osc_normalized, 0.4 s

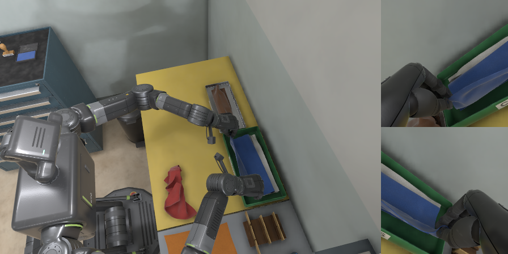R 667 -118 101, 14 0 -99, 99 -2 14, 0, tips 14 40 125, 22 50 126, 3 48 125, -12 47 122, -28 49 109. L 662 120 105, 14 0 -99, -99 1 -14, 0, tips 14 -43 125, 22 -52 126, 4 -50 126, -13 -47 122, -28 -49 109. Base. Camera 431 -357 1037, 7 51 -86, 97 -23 -6

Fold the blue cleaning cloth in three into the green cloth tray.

[0.093, 0.006, -0.067, 0.000, 0.000, 0.000, 1.00, 0.000, 0.000, 0.000, 0.000, 0.000, 0.000, 0.000, 0.000, 0.000, 0.000, 0.000, 0.000, 0.000, 0.000, 0.000, 0.086, 0.003, -0.072, -0.007, 0.013, 0.001, 0.99, 0.000, 0.000, 0.000, 0.000, 0.000, 0.000, 0.000, 0.000, 0.000, 0.000, 0.000, 0.000, 0.000, 0.000, 0.000, 0.000, 0.000, 0.000]
